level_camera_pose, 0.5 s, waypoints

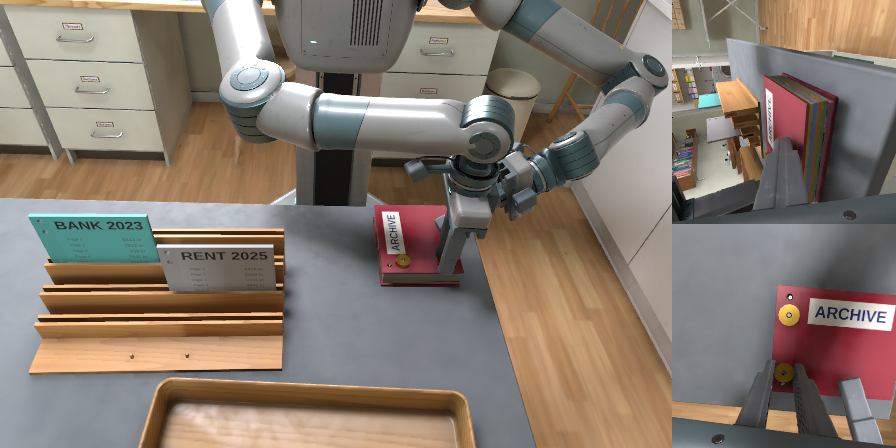R 213 623 548, 0 100 0, 3 0 100, 24. L 224 625 633, -86 40 -30, 37 91 16, 0. Base. Camera 1479, 3 71 71, 100 -5 0
R553656387500600500503500600024 L556656408414540470537591516000 B500500500

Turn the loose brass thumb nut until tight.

R553656387500600500410500543039 L556657408414542471538591517000
